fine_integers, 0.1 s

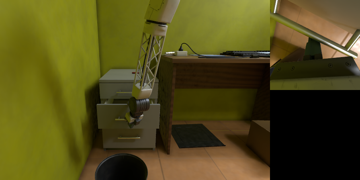R 695 564 31, 38 27 -89, 58 -82 0, 0. Camera -162 545 498, 96 -1 -27, -1 -100 0
69466,56431,3112,-27841,-8814,-6778,0

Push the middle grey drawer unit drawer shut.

74643,56402,3201,-28057,-8085,-7126,43
